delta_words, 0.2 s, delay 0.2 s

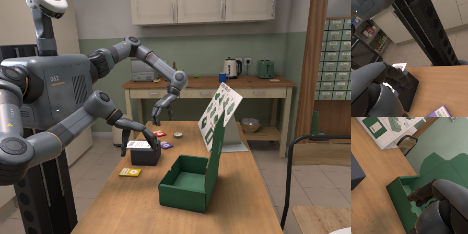R -147 387 846, 14 98 -16, 98 -10 19, 96, tips 17 -11 123, 29 103 125, 6 105 125, -18 104 121. L -74 385 1187, 0 100 0, 78 0 62, 75, tips 17 -1 123, 28 -93 125, 6 -93 125, -17 -93 121. Base. Camera 522, -1 30 95, 100 3 0

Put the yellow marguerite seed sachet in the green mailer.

R left 42 down 10 away 59 tipaway 8 cw 15 tipleft 4t500500500i501502500m500500500r500500500 L left 1 tipaway 0 close 1t500500500i500500500m500500500r500500500
